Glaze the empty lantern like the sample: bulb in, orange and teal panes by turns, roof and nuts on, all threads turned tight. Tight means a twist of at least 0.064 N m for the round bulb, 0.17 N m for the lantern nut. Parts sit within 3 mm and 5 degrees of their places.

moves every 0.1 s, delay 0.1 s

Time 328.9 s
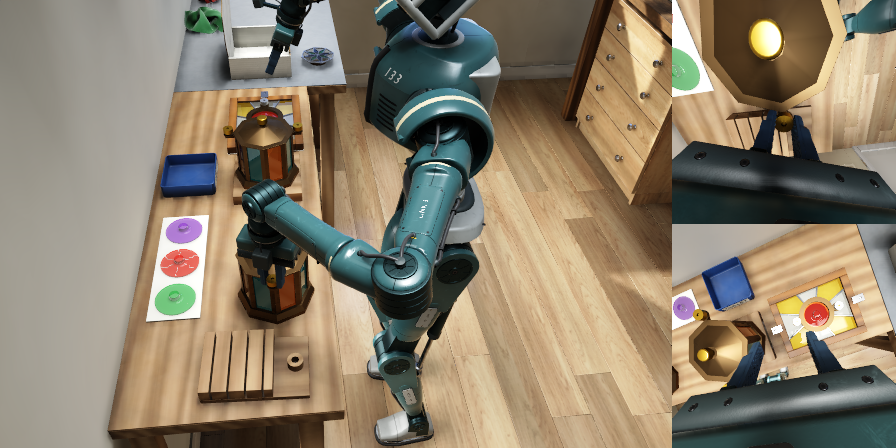C543 R460691612461592503507500600060e535653661 L471722447500600499592500462022e526663396

L500500499500561502500
L501500500500562501500
L501500500499561501500
L501500500499559501500e499496500
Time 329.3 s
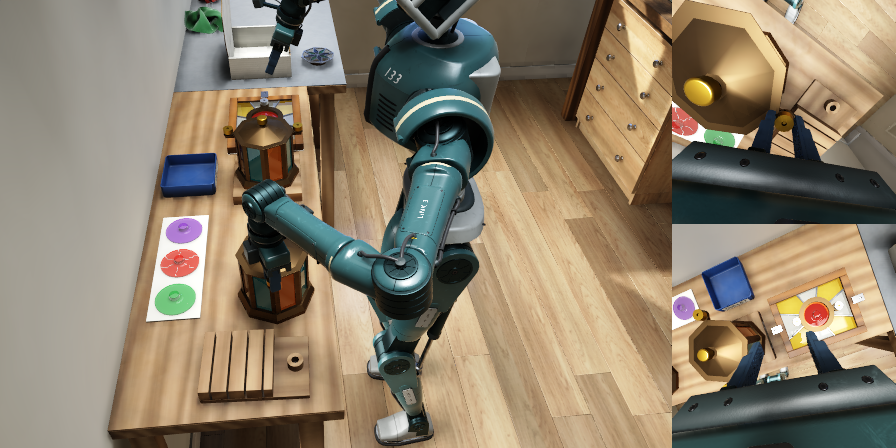C543 R460691612461592503507500600060e535653661 L471722447500600499531499405024e527663396

L501500500500551501500
L501500499500541501500
L500500499500524500500
hold
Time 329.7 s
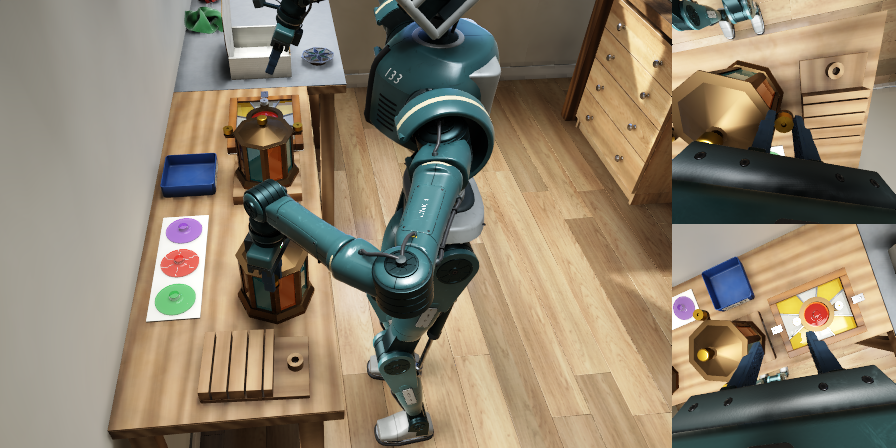C543 R460691612461592503507500600060e535653661 L471722447499600499466499406024e527662396

L499500500500502500500
hold
hold
L499500500500500500510
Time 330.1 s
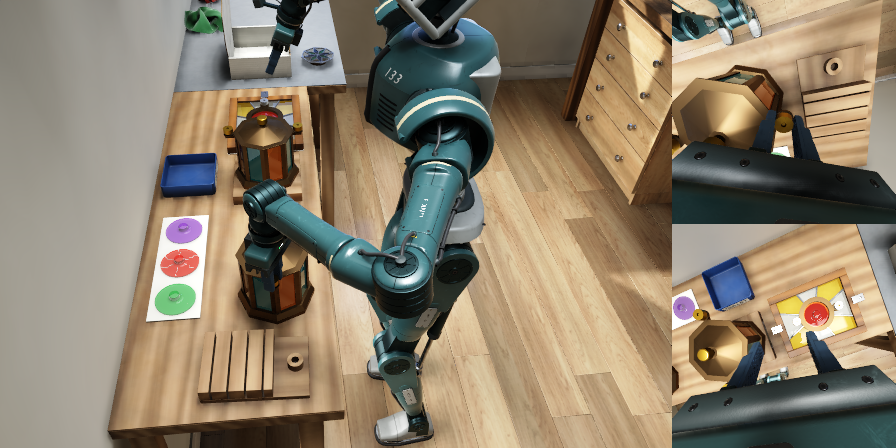C543 R460691612461592503507500600060e535653661 L471722447500600499463499407023e527662396

hold
hold
hold
L501500500
hold
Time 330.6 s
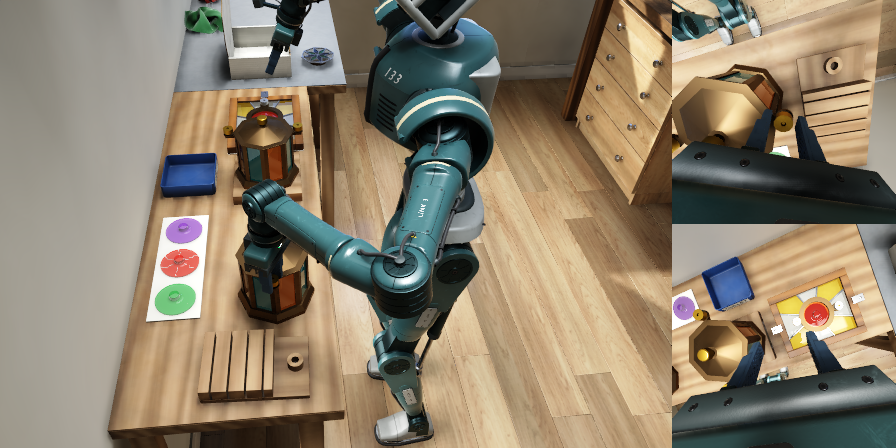C543 R460691612461592503507500600060e535653661 L471722447500600499463499407033e526662396

hold
hold
L500488500
L500476499500499500526
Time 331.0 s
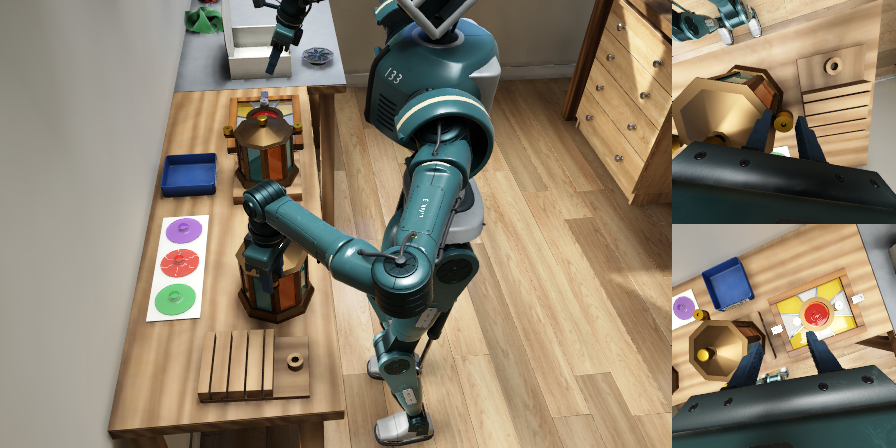C543 R460691612461592503507500600060e535653661 L471722447500600499463499407033e527662396

L502470496500492501500
L503472492500483502500
L503480490499473502500
L501488490499465503500
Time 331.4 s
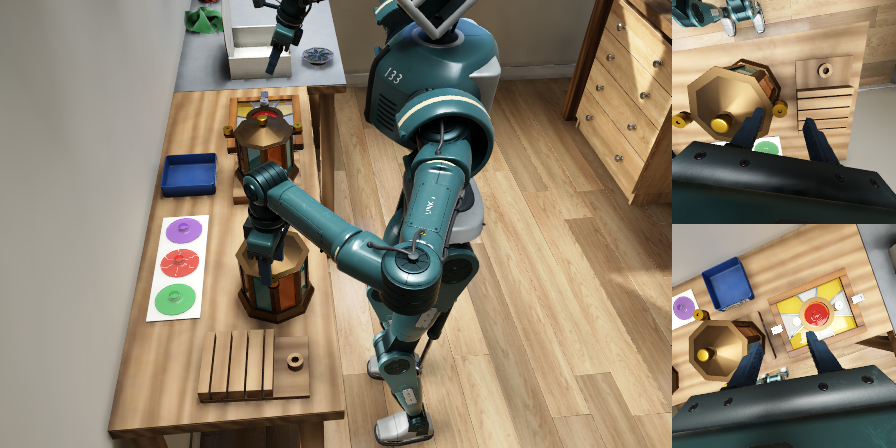C543 R460691612461592503507500600060e535653661 L472711445498600499474499403056e529659395

L501493489500461503500
L502494488501461504500
L503495488501461504500
L503495487501460505500
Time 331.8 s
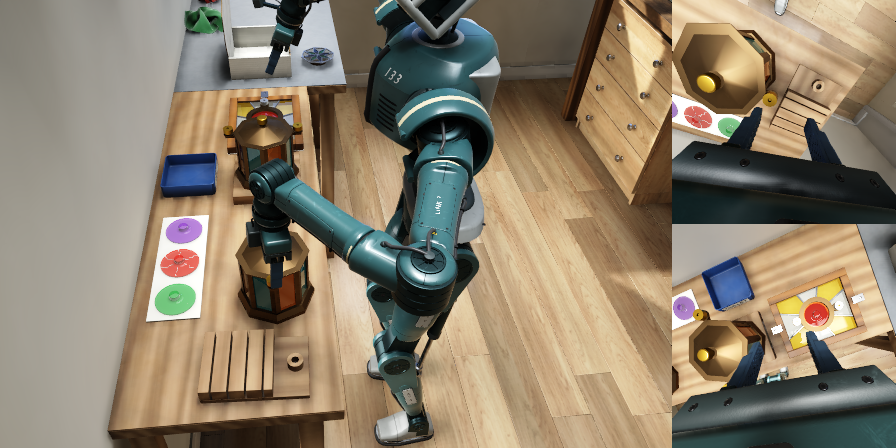C543 R460691612461592503507500600060e535653661 L472707440494600497527499404059e534658394

L503495487502461505500
L503495487503461505500
L503494487503461505500
L503494487503460506500
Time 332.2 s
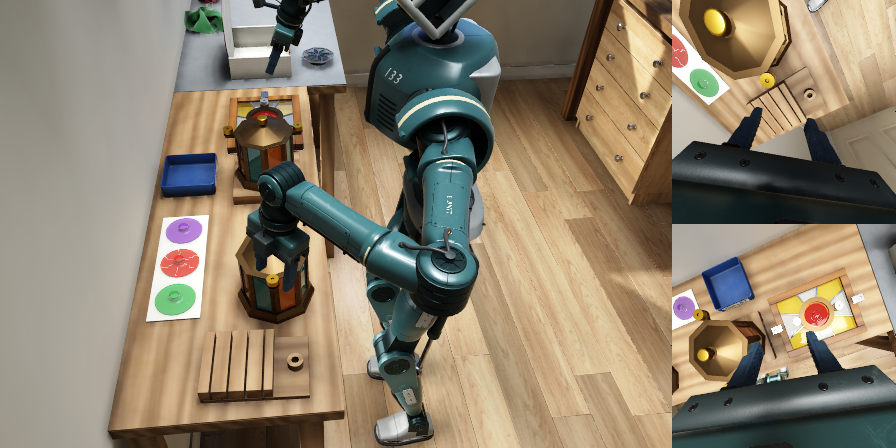C543 R460691612461592503507500600060e535653661 L474705434488599494579506439059e540657393

L503494487504461506500
L503494487505461506500
L503494487505461506500
L503494487505461506500
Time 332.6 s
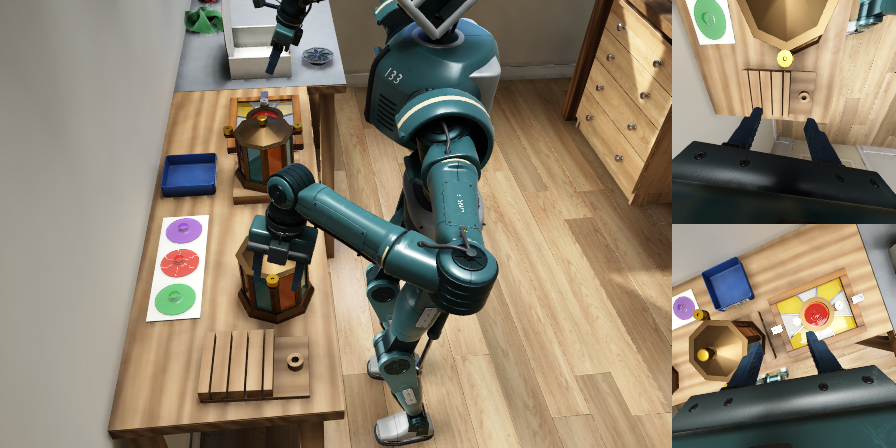C543 R460691612461592503507500600060e535653661 L475702430483598492598515485059e546655392

L503493487506461507500
L503493487507462508500
L504493487507462508500
L503493488508462507500
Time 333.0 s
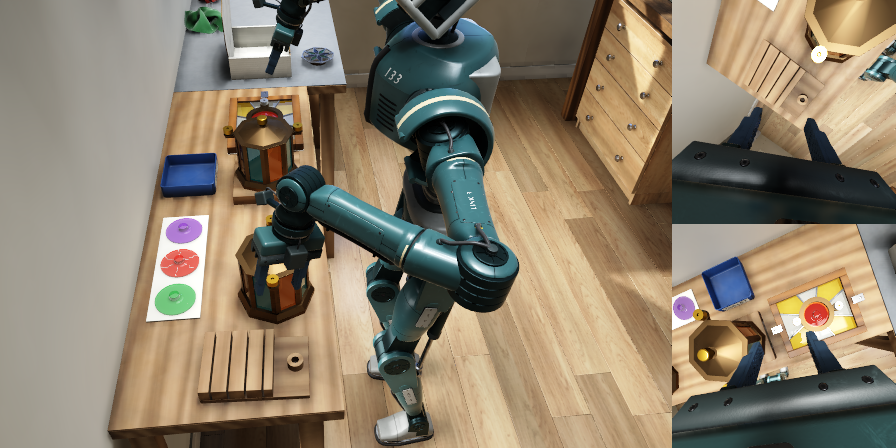C543 R460691612461592503507500600060e535653661 L476700424478597489588524541059e553653392

L503493488508462507500e514499500
L503493487508462508500e514500500
L503493487509462509500e515500502
L503493487510463509500e515499502
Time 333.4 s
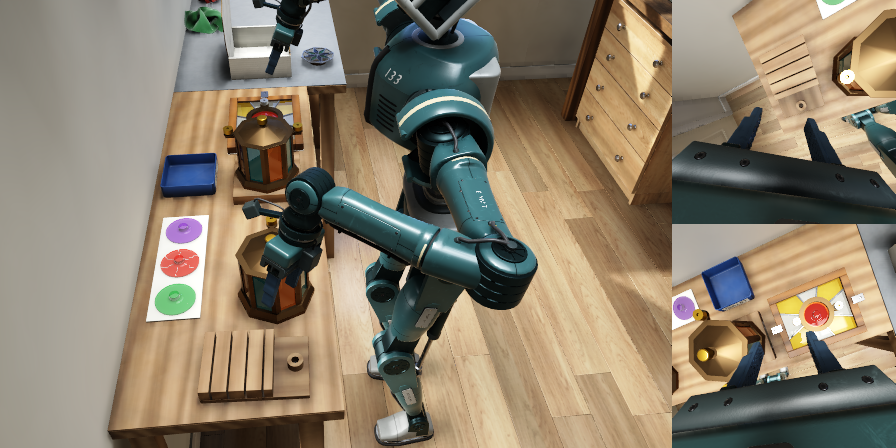C543 R460691612461592503507500600060e535654661 L478697419474596487550525583059e559652392

L504493487510463509500
L503492487510463509500
L503493488510464509500
L503494489510467508500
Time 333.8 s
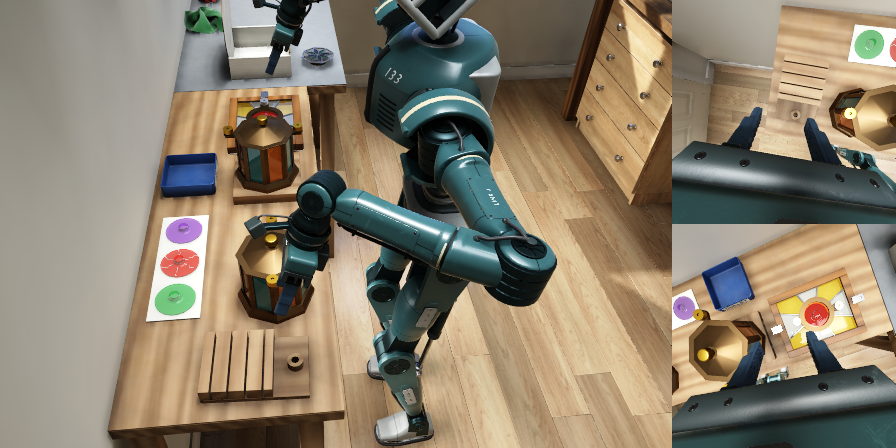C543 R460691612461592503507500600060e535653661 L479693413468593484490513599059e566652393

L503495491509475507500
L502496494506482505500
L501498497503491503500
L500499499501497501500
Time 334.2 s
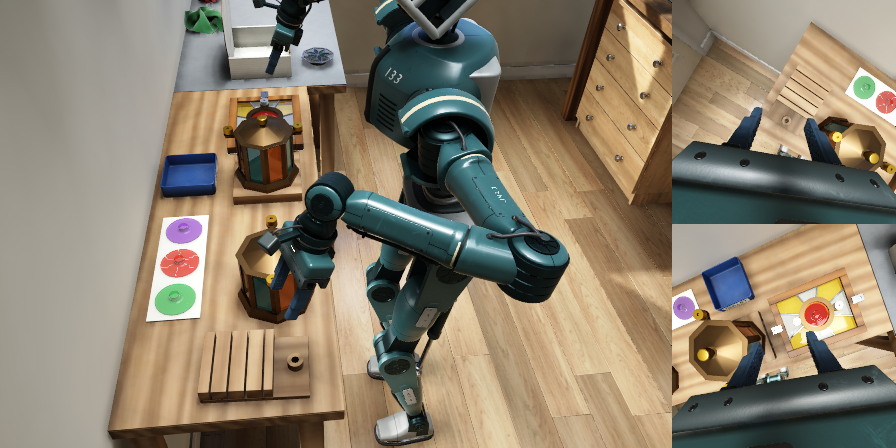C543 R460691612461592503507500600060e535653661 L480691409465592483457500590059e570651394

hold
hold
hold
hold
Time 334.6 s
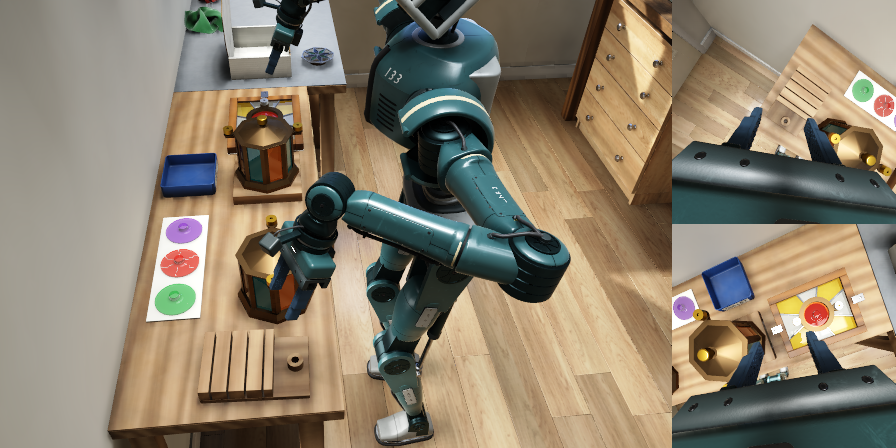C543 R460691612461592503507500600060e535653661 L480691409464592483456500590059e571651394

hold
hold
hold
hold
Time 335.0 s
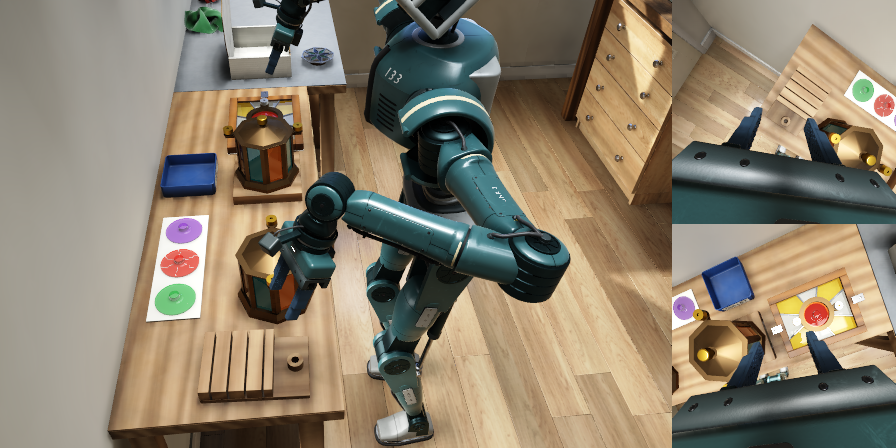C543 R460691612461592503507500600060e535653661 L480691409464592483456500590059e571651394

done
